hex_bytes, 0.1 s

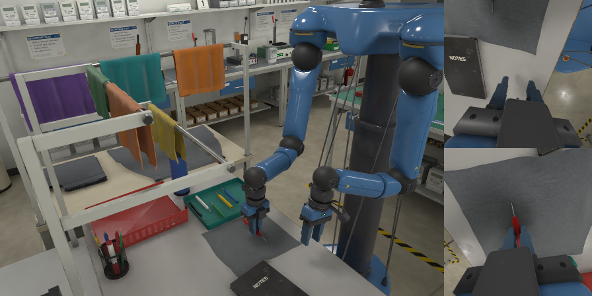R 82 803 927, 0 100 1, -86 0 -52, 13. L 253 753 812, -15 98 -9, 85 18 50, 41. Base. Camera 834, -2 45 89, 100 5 0

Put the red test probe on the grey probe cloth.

81B80682B800800800E6680080080080080080090D800800800
